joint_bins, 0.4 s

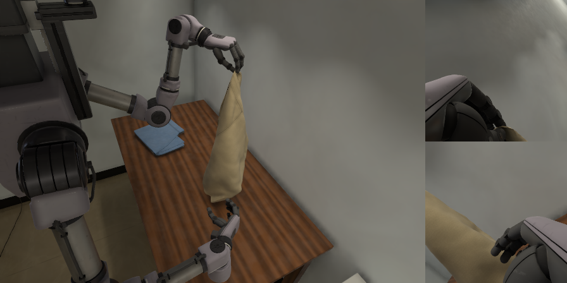R joints -7 25 98 105 -49 2, 448 -179 240, 0 99 -15, 100 0 0, 62, tips 15 8 125, 24 86 126, 5 85 125, -14 86 122, -35 82 111. L joints 57 -14 109 33 -104 -14, 596 44 663, 34 -41 -85, -54 65 -53, 0, tips 17 -47 121, 21 -58 125, 5 -57 124, -11 -52 122, -29 -53 109. Torso joints 593. Base. Camera 149 -645 1015, 37 67 -64, 89 -45 4

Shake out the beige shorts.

128 128 128 128 128 128 166 128 128 128 128 128 128 128 128 128 128 128 128 128 128 128 128 128 128 128 128 128 0 128 128 128 128 128 128 128 128 128 128 128 128 128 128 128 128 128 128 128
